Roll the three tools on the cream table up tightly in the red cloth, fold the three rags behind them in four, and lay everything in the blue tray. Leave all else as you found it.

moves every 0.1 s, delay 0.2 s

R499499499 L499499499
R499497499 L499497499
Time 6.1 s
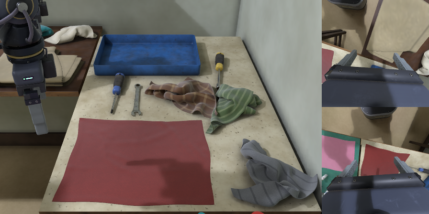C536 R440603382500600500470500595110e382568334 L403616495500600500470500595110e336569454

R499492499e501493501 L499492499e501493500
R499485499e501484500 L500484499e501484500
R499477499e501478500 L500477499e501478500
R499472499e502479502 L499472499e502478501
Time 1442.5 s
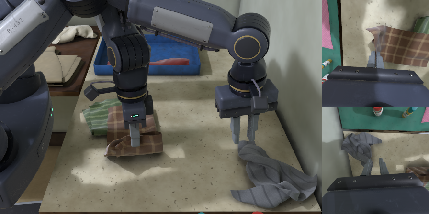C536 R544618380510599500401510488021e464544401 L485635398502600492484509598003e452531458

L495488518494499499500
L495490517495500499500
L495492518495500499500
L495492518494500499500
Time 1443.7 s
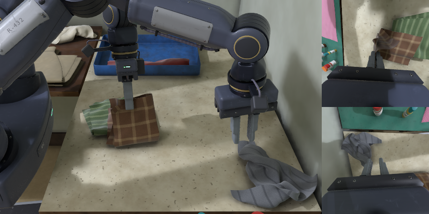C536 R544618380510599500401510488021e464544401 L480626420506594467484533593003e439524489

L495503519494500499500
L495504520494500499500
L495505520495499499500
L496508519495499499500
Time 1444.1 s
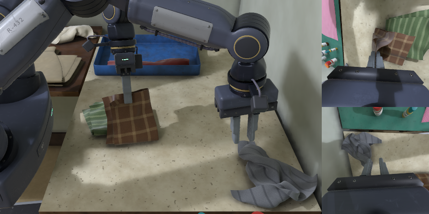C536 R544618380510599500401510488021e464544401 L479628428507591459484541590003e435525499

L496510518495500500500
L496512518495500499500
L495513518495500499500
L495513517496500499500
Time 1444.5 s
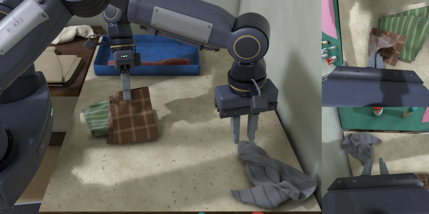C536 R544618380510599500401510488021e464544401 L477632436508588453484548586003e433529508

L496511515497500499500
L497508510497500499500
L498504505
L499502502
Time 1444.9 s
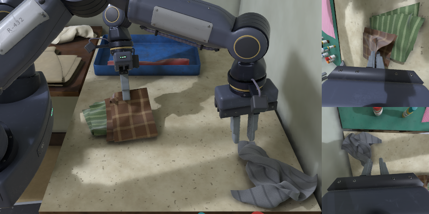C536 R544618380510599500401510488021e464544401 L476637442510585448485553584003e431534515

L499500501
hold
hold
hold
hold
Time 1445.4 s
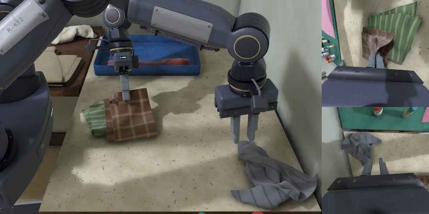C536 R544618380510599500401510488021e464544401 L476637443510585448485553583003e431535516

L500499499
L500499498
hold
L499500499
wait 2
L498502501498500500500
L498505503496500500500
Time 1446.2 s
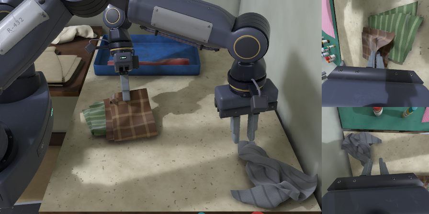C536 R544618380510599500401510488021e464544401 L476637443510585448485553583003e431535516

L498507504495500500500
L498507504495500500500
L498507504495500500500
L498507504495500499500
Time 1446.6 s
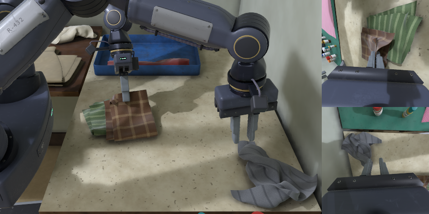C536 R544618380510599500401510488021e464544401 L476640444510582444485557581003e431540521

hold
L499501501
hold
hold
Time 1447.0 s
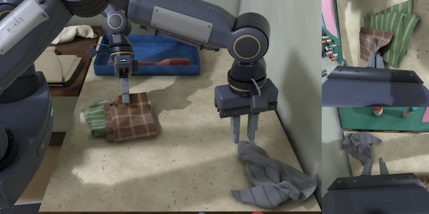C536 R544618380510599500401510488021e464544401 L475642446510579439485561577003e430544525

hold
L499499500500500500520
hold
L498500501
L498500502
L498500507
L497500511
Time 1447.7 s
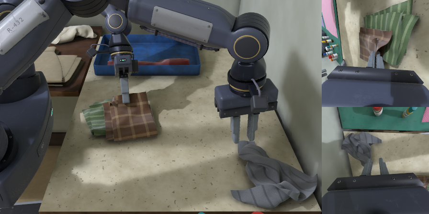C536 R544618380510599500401510488021e464544401 L475642447510579439485561578016e429544526

L497500514
L497500514501500501500
L498497512
L498494509502501500500
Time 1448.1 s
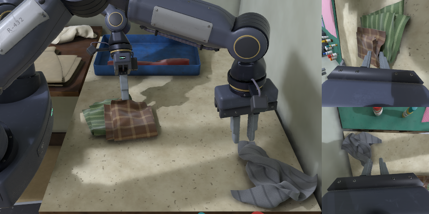C536 R544618380510599500401510488021e464544401 L474642452510579440485561578023e425545528

L498492509502501500500
L498492509503500500500e492494500
L498492509e492494499
L498492508503500501500e494493497
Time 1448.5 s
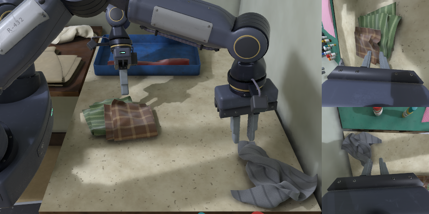C536 R544618380510599500401510488021e464544401 L474640456509581442485559580023e422542528

L499490505504501501500
L499486503506502500500
L499485502507503500500
L499485502508503500500
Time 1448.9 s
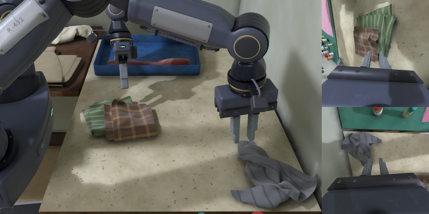C536 R544618380510599500401510488021e464544401 L474636459508584446485554583023e419537526

L500485502508503500500
L500484502507503500500
L499485503507503500500
L499486503507503500500
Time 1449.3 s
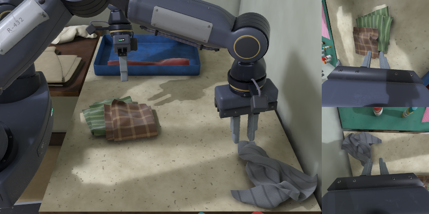C536 R544618380510599500401510488021e464544401 L474630460506589455489545589023e417530520

L499491501
hold
L499499499
hold
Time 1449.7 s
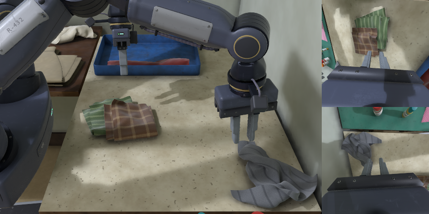C536 R544618380510599500401510488021e464544401 L474626461505592461491539592023e416526516

L499499499500501500537
L499499499501502500500
L500500498501504499500
L500500496502508498500
L500500495502512497500
L500499494503515496500
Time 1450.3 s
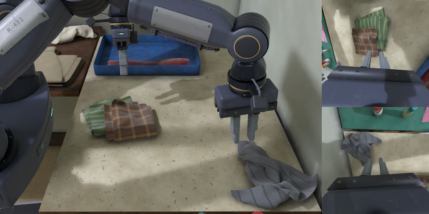C536 R544618380510599500401510488021e464544401 L474626461504592462496539592036e417527516

L500500494503516496500
L501500493504517496500
L501500494504517496500
L501500493503518496500
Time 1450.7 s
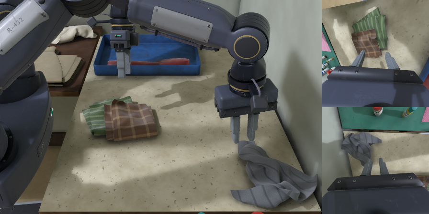C536 R544618380510599500401510488021e464544401 L474626458501594465517535592060e420528516

L500500493503518496500
L500500493503517495500
L501499493504517495500e510506500
L501500494504517496500e510507501
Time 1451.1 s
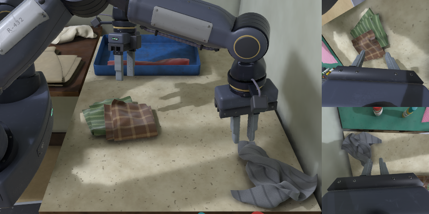C536 R544618380510599500401510488021e464544401 L475627456498595470542528586060e424530516

L501500494503518496500e511506499
L501500494503518495500e510504498
L501500493503517495500
L501500493504517496500
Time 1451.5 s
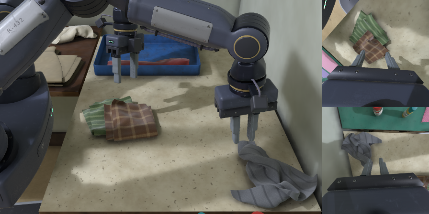C536 R544618380510599500401510488021e464544401 L475627453497597475564521574060e428532515

L501500494504517496500
L501500494504518496500
L501500493503518496500
L501500493503518496500
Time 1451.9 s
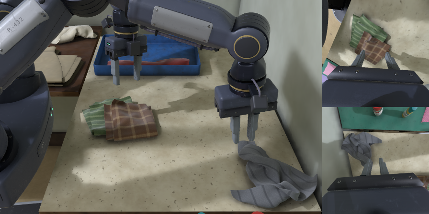C536 R544618380510599500401510488021e464544401 L476627451497598481581513557060e432533514

L501500494503517496500
L501501493502517496500
L501502493502518497500
L500503493502518498500
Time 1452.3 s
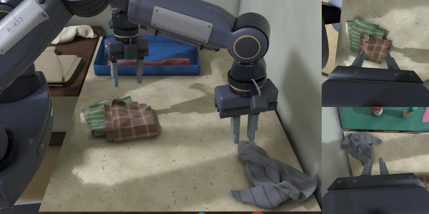C536 R544618380510599500401510488021e464544401 L477627448499599485594507535060e435534512

L500504493502518499500
L500504493502518499500e513512499
L500504493502518498500
L500504492501519498500
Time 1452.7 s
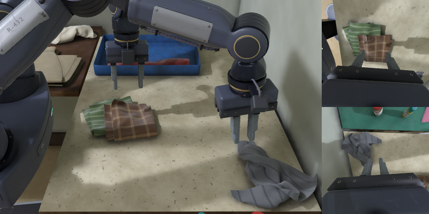C536 R544618380510599500401510488021e464544401 L478629446498599488599504510060e440537511

L499503493502519499500
L500503493502518499500
L500504493502518498500
L500504493501518498500
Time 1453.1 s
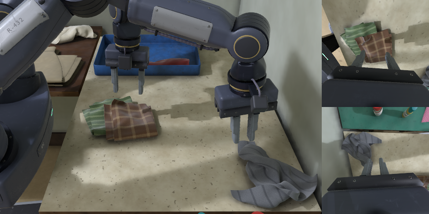C536 R544618380510599500401510488021e464544401 L478631443497600491599502483060e444541509

L500503493501518499500
L501503493502518499500
L501504493502518498500
L500504493502518498500e511510496
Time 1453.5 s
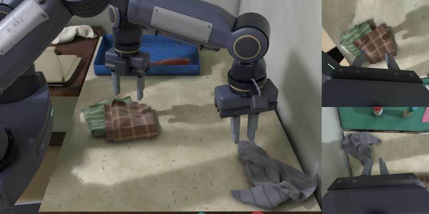C536 R544618380510599500401510488021e464544401 L478632440497600494591501458060e448543507

L500504493502518499500
L500503493502518499500
L500504493501518498500
L500505494501516498500
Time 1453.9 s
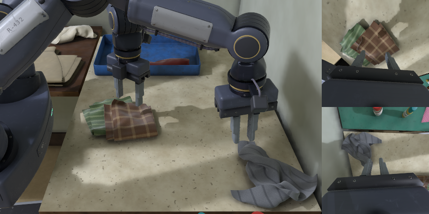C536 R544618380510599500401510488021e464544401 L479634437497600498577501436060e452547505

L500506495501514499500
L500508496501510499500
L499510498501507499500
L497511500
